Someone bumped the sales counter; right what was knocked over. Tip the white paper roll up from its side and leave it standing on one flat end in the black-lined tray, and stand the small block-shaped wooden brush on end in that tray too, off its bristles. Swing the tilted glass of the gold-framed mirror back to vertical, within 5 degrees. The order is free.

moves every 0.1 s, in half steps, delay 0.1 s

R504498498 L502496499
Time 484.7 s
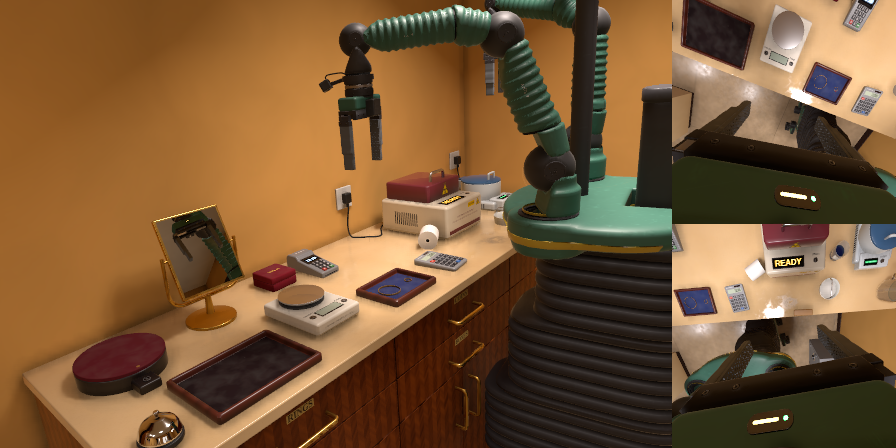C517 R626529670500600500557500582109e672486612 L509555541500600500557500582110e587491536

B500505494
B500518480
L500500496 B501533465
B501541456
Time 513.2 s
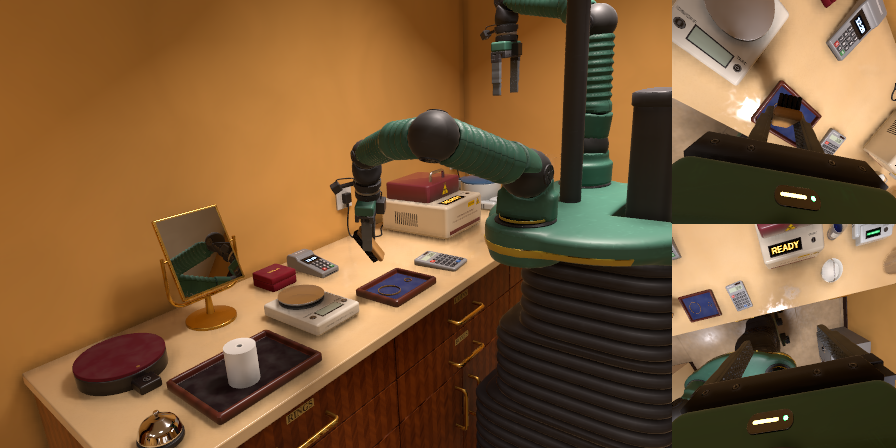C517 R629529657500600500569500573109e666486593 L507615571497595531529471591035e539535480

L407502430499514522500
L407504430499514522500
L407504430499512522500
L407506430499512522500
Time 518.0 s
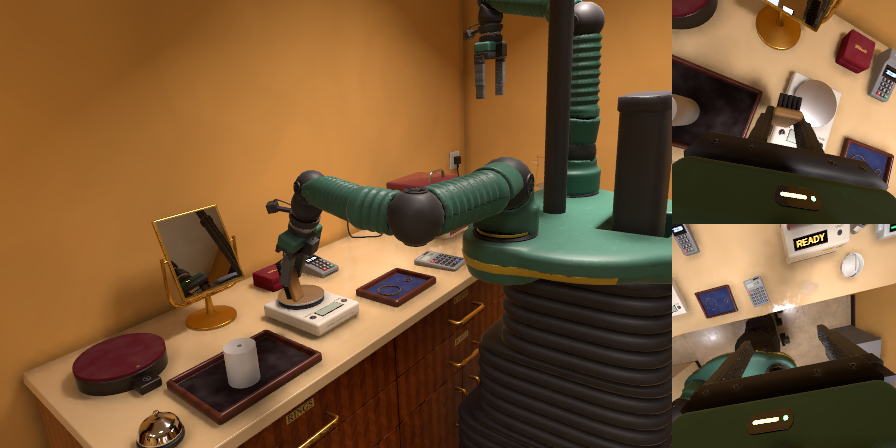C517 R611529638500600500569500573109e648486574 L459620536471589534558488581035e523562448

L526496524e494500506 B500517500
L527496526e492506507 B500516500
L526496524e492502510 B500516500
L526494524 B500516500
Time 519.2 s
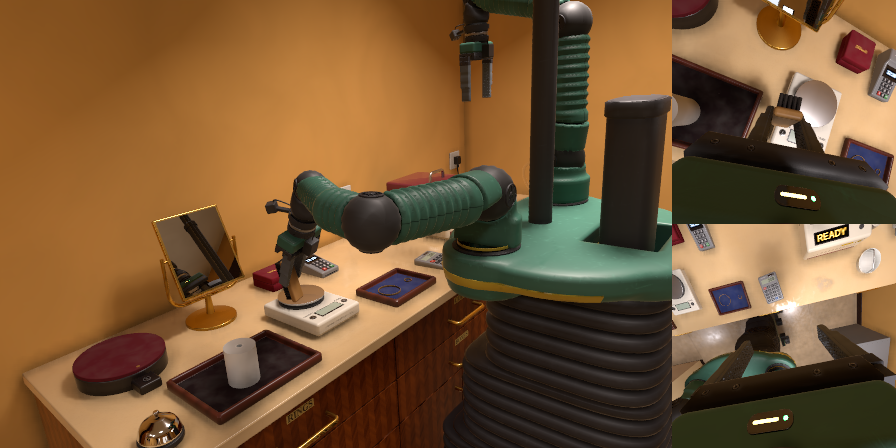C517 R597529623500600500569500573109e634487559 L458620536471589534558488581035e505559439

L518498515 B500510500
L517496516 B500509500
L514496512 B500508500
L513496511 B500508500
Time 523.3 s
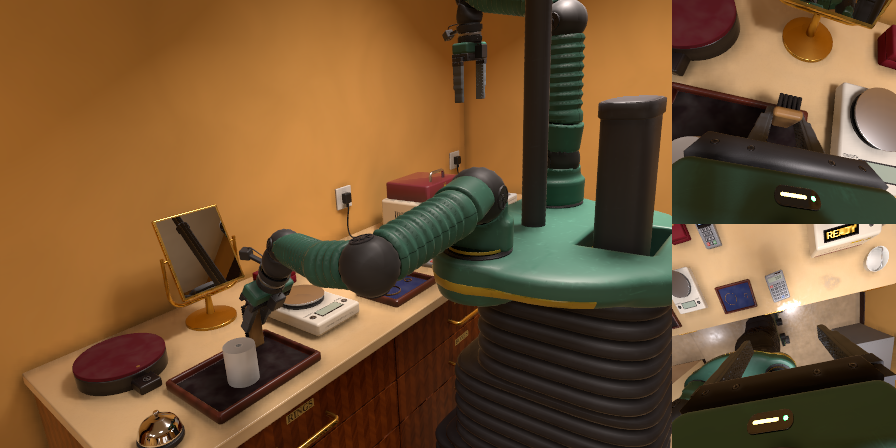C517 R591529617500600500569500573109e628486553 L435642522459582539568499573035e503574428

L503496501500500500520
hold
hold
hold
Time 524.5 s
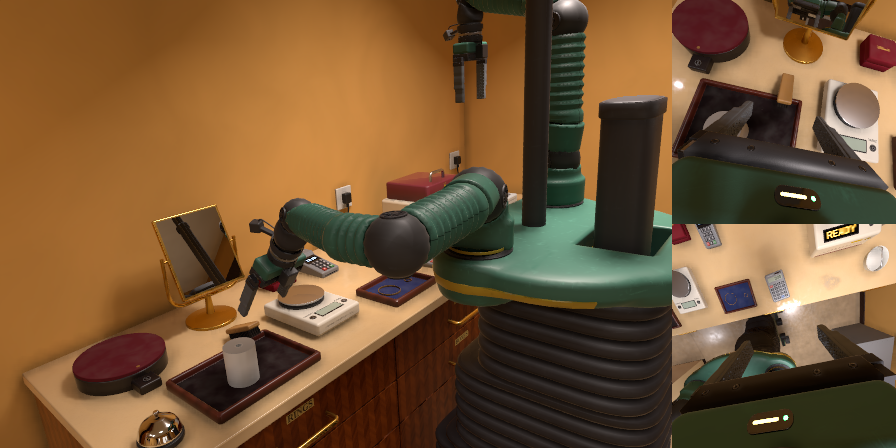C517 R591529616500600500569500573109e628486552 L445622512458582539568500573110e512563419

hold
L501496502
hold
L501498502500500500462
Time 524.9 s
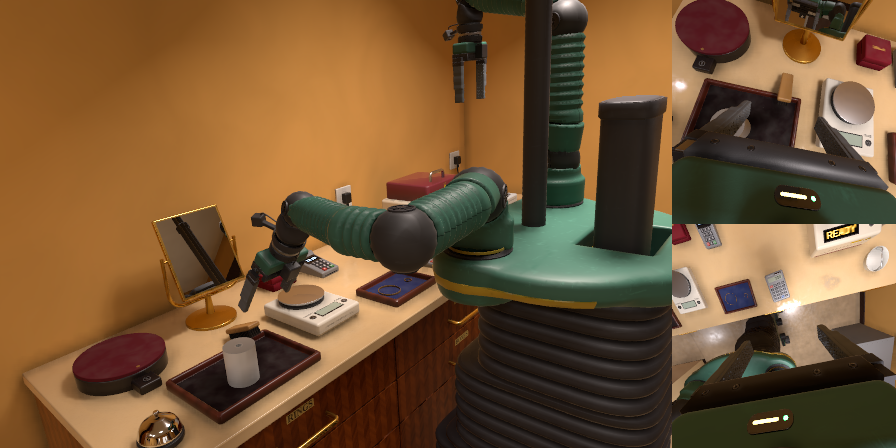C517 R591529617500600500569500573109e628486553 L446620511459582539569500573110e515561418

L489514513
L473536528501498502500
L459554541502498503500e459542532
L453562547e453552542
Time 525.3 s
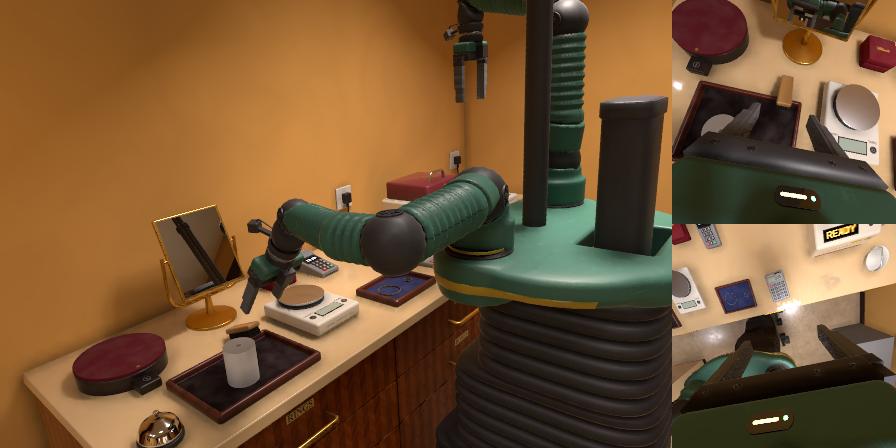C517 R591529616500600500569500573109e628486553 L442626515458582539568500573073e511563420

L451566551502500503500
L452564548502498503500
L458558542502498503500
L465552535e474542539
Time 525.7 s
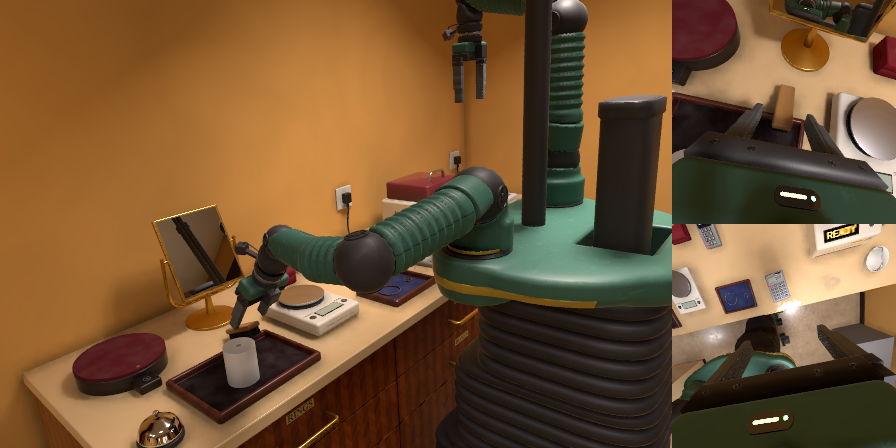C517 R591529617500600500569500573109e628485552 L431640525457581540568499573072e501572430

L474542527
L482530520
L490514511
hold
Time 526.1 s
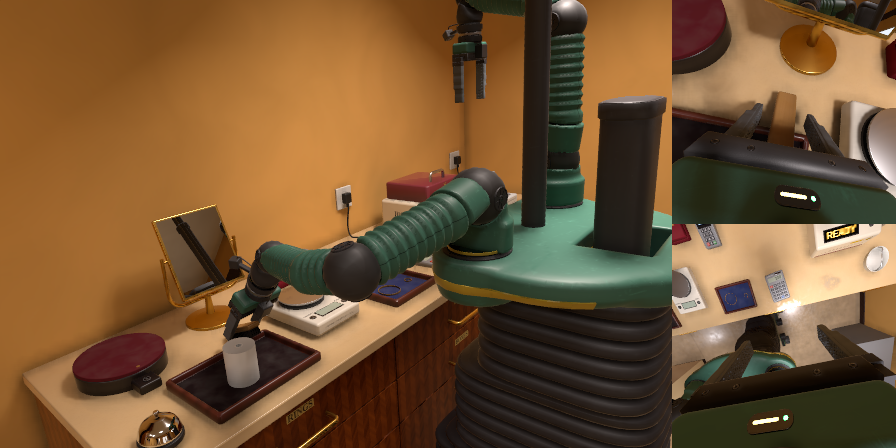C517 R591529617500600500569500573109e628486553 L425649531457581540568499574072e496579438

L503496501501500502500
L503496501501500502460
L503496501500500500460
L503496501500500500460
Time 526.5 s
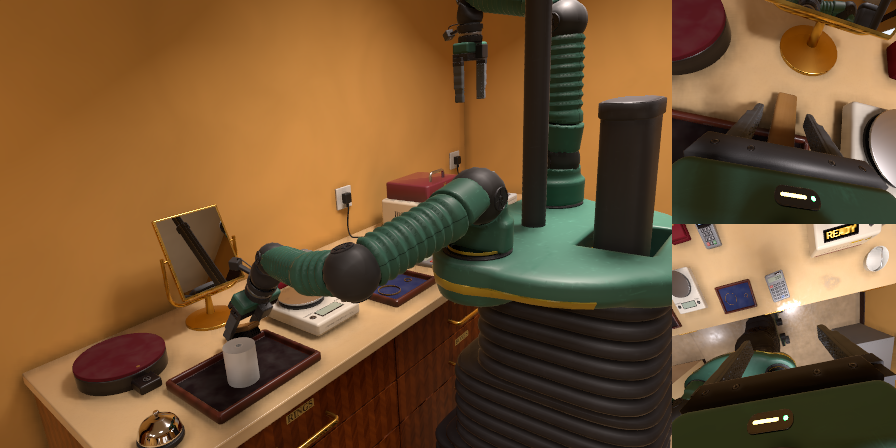C517 R591529617500600500569500573109e628486553 L425649531456580541568500574062e496580438

L503496501500500500460
L503498501500500500460
hold
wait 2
L503478498501494495500
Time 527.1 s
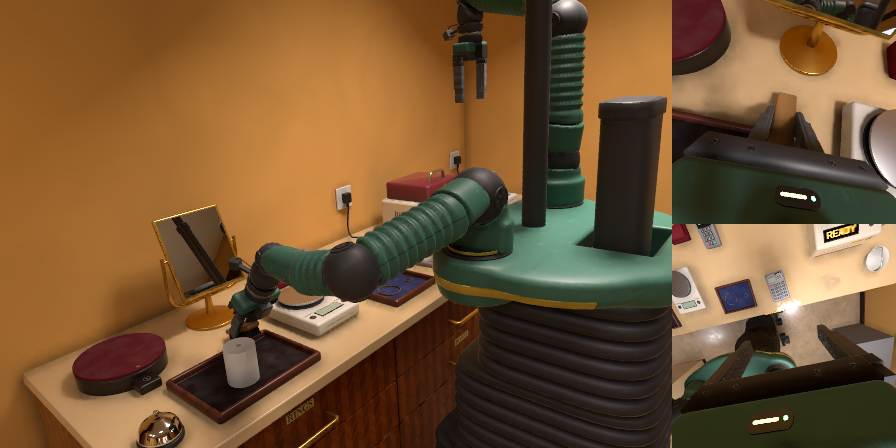C517 R591529617500600500569500573109e628486553 L425649531456580541568500573035e496579438

L505462497501488490500
L507460496500482484500e488480512
L510468497500476477500
L509474495501472474500
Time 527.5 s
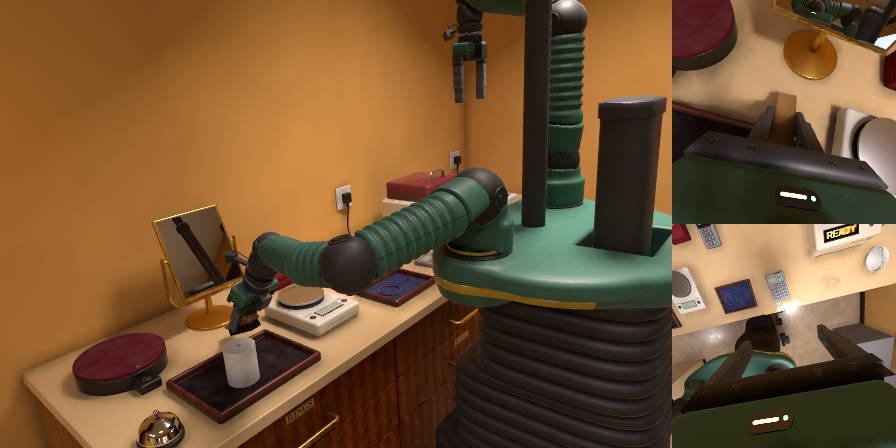C517 R591529617500600500569500573109e628486553 L426644530459583538562495579035e495576439

L508476493501472474500
L512478493501474474500
L515478491502474476500
L517478490500472477500
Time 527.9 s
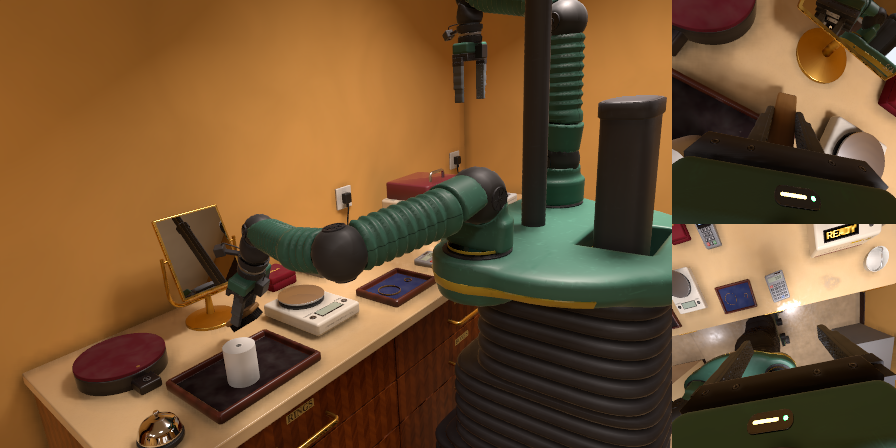C517 R591529617500600500569500573109e628486552 L427640529469590531542484589035e492572443

L519480489499472475500
L521482488501474474500
L521484488501474474500e495498510
L521486485501474474500
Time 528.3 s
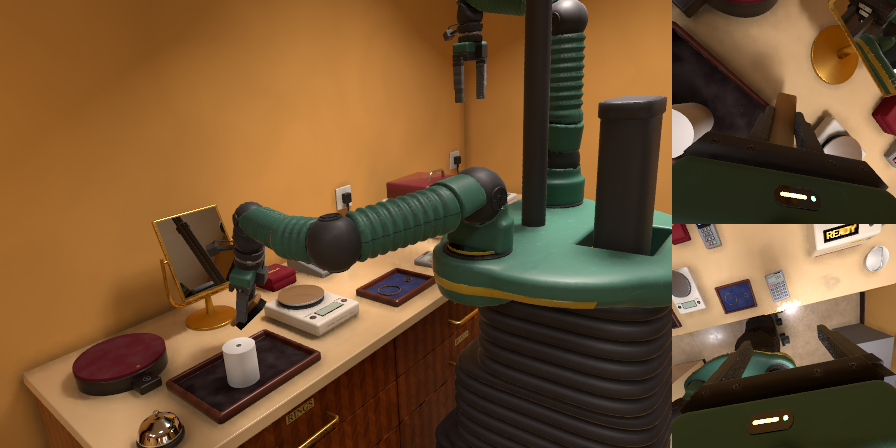C517 R591529617500600500569500573109e628486552 L431636527480594526520478595035e490569445

L522488487501474474500
L524488486501472474500
L524490486499472475500
L524492486499474475500
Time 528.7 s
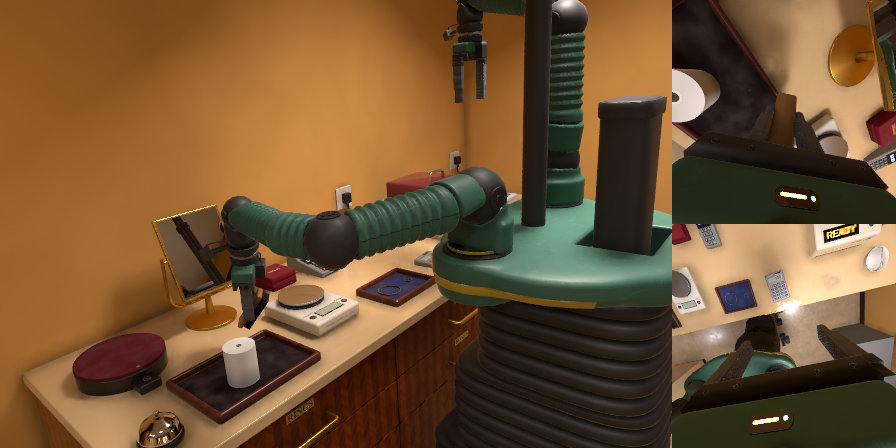C517 R591529617500600500569500573109e628486552 L435635523493597524496475597035e489568446

L524494486501474474500
L524494486502474476500
L524496486502474476500
L524496486501472474500
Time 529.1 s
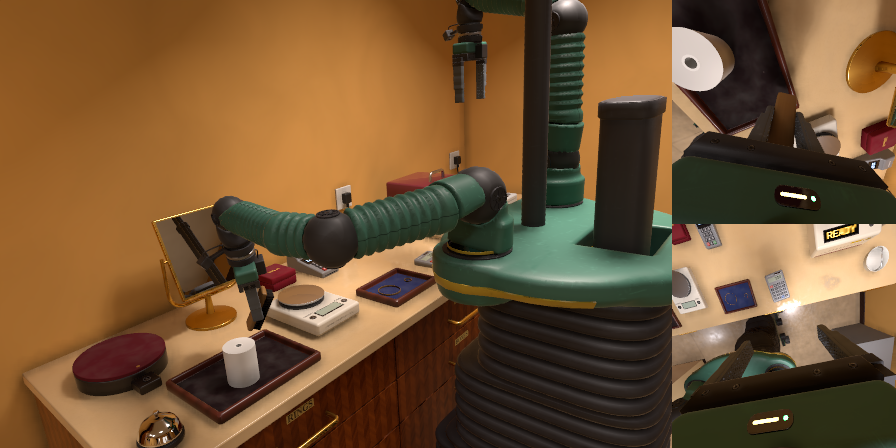C517 R591529617500600500569500573109e628486552 L439634520507597525473478594035e489568447

L524498486501472474500
L524500486501474474500
L522502487501474474500
L523504488501474474500
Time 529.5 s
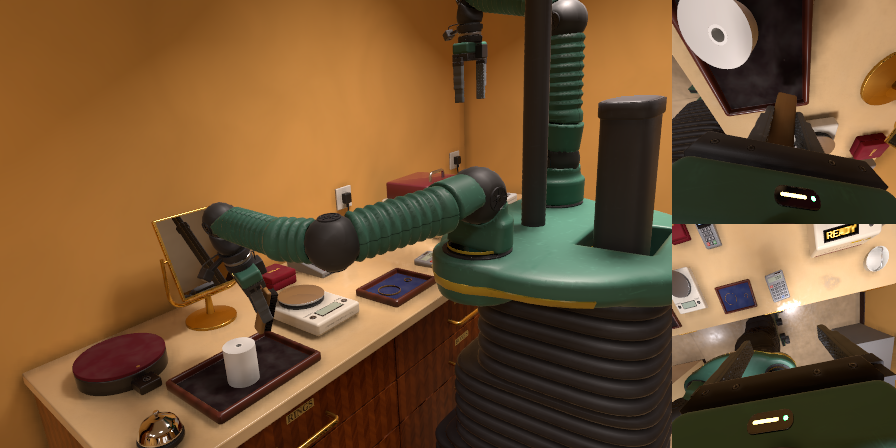C517 R591529617500600500569500573109e628486552 L444634517519594528451484586035e489569446

L523508491501472474500
L519510493501472474500
L515514493500476477500
L511522496501484486500
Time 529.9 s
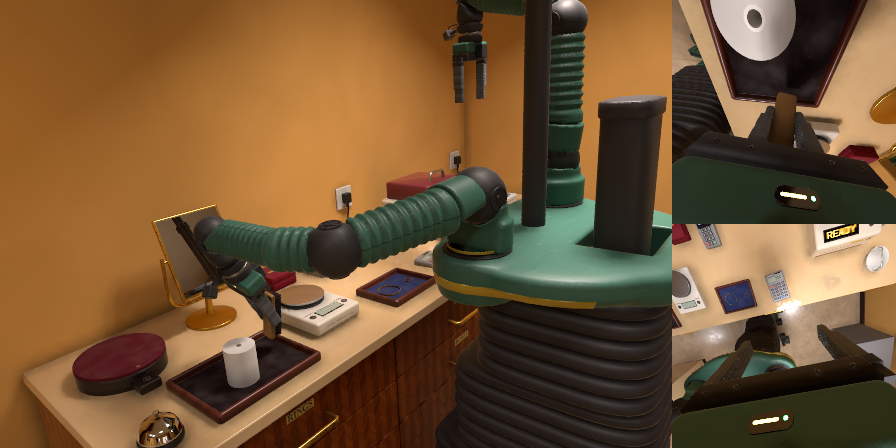C517 R591529617500600500569500573109e628486552 L448636515531589534432495573035e490572446

L508526498
L503518498499498498500
hold
hold
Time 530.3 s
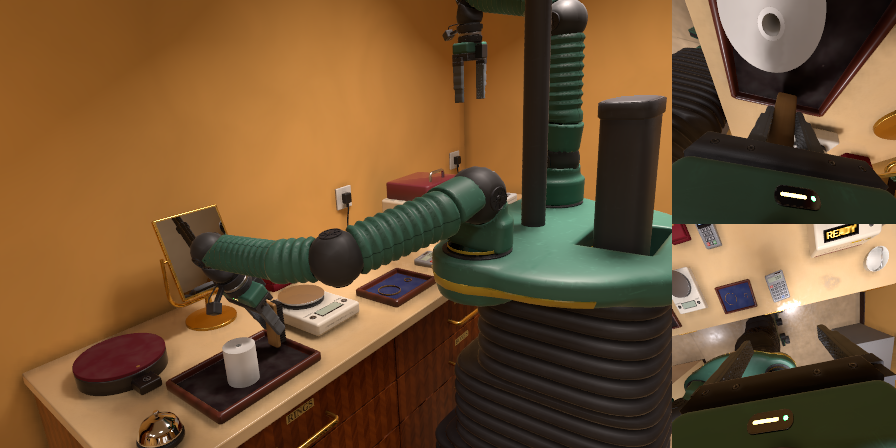C517 R591529617500600500569500573109e628486552 L449642515535586537427501568035e490576446

hold
L505496501503500501500
L507500503504500500500
L507502503505500497500
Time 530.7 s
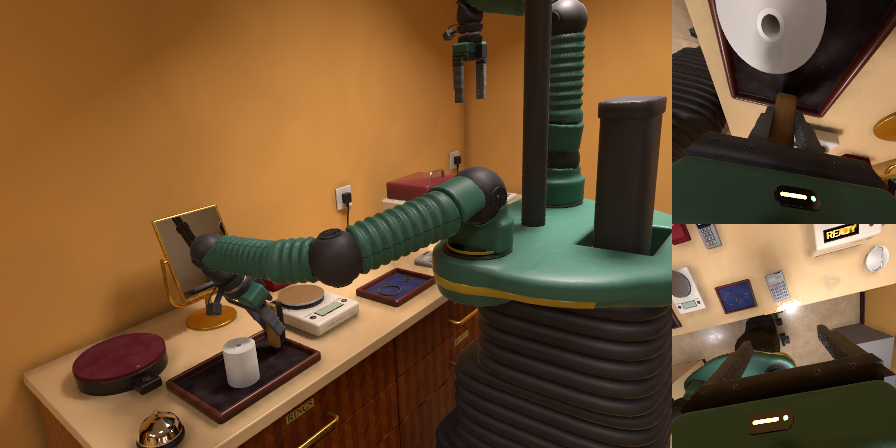C517 R591529617500600500569500573109e628486552 L449642515535586537427500568035e490576446

L507504503
L505504504
L504504502
L503502501
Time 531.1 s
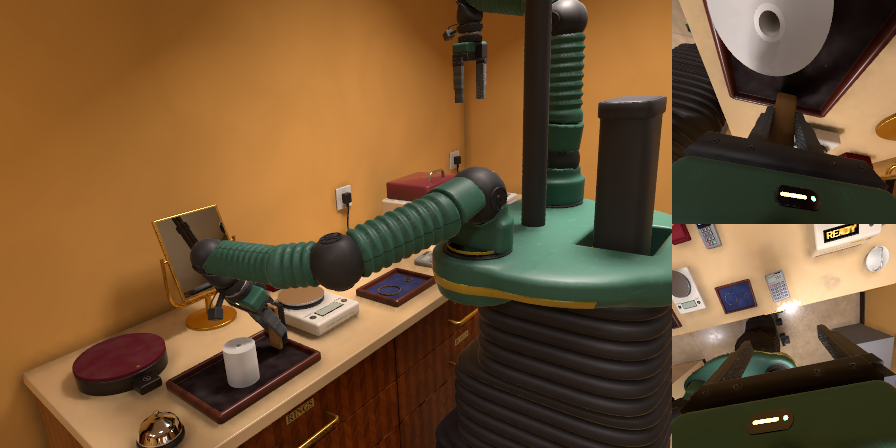C517 R591529617500600500569500573109e628486552 L450643515536585539427500568035e491578446

L504502500
hold
L502500499
L502500499
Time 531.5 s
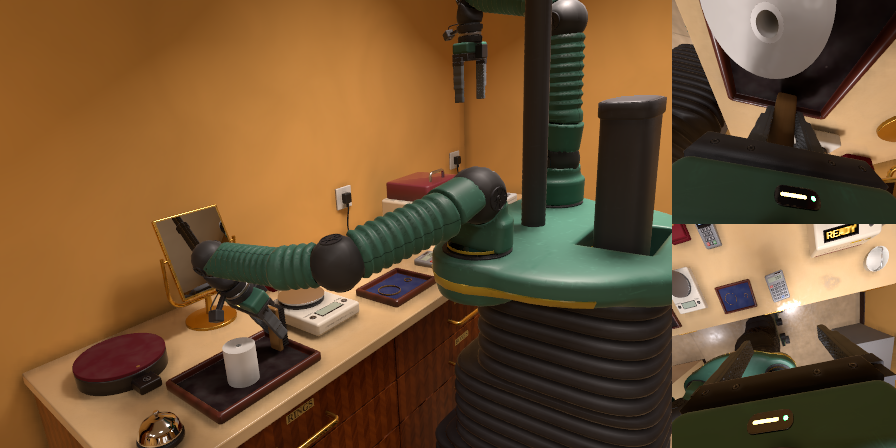C517 R591529617500600500569500573109e628486552 L450644516536585539427500568035e491578446

L503502501
L503496501
hold
hold
